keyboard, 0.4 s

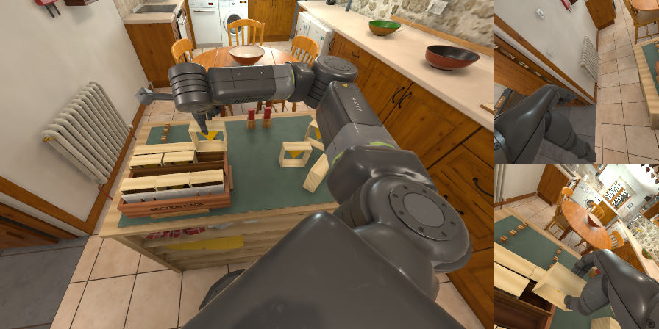R -125 341 445, -1 99 14, -6 -14 99, 41, tips 15 18 124, 24 74 125, 6 73 125, -10 41 58, -20 38 56. L -624 74 29, 1 100 0, 61 0 -79, 96, tips 15 12 123, 21 -106 124, 4 -106 125, -13 -107 122, -28 -104 102. Base. Head -38 50. Camera 604, 0 77 64, 100 0 0

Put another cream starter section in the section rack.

R> a14 f9 s9 q3 x15
